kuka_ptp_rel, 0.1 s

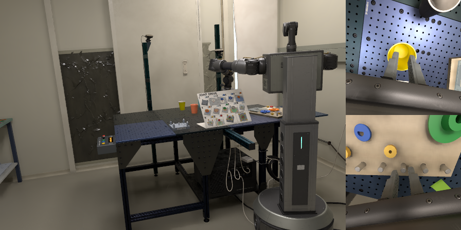R joints 91 17 -118 88 -63 2 109, 540 -166 63, 0 -1 -100, 79 -62 0, 21. L joints 95 44 -110 87 -67 -8 -28, 608 396 140, 23 8 -97, 33 -94 0, 21. Torso joints 781. Base. Camera -1976 652 574, 97 10 -20, 8 -99 -7

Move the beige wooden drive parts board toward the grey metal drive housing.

R: PTP_REL {A1 -0.96, A2 -0.29, A3 -0.20, A4 -0.85, A5 0.47, A6 -0.59, A7 -0.35}
L: PTP_REL {A1 0.01, A2 0.06, A3 0.01, A4 0.09, A5 0.01, A6 -0.03, A7 0.02}
